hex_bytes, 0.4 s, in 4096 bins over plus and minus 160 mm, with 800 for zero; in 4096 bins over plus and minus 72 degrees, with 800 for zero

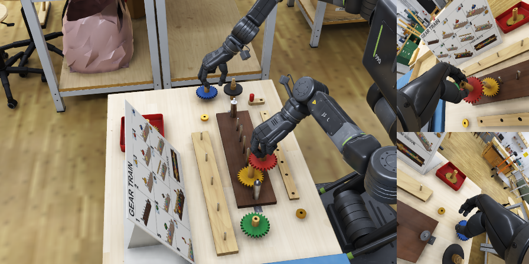R 39 954 1223, 0 100 0, -99 0 -12, 29, tips 15 24 125, 24 68 125, 6 68 125, -10 40 66, -21 39 60. L 173 909 851, 0 100 0, 94 0 35, 11, tips 15 -34 124, 24 -62 125, 6 -58 124, -10 -43 56, -22 -42 51. Base. Camera 1084, -1 70 72, 100 2 0

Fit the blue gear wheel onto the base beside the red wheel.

4848A49168058057FFB33800800800800800800800800800800800800800800800BAF7F78688077F876AFFF800800800800800800800800800800800800800800800800800800
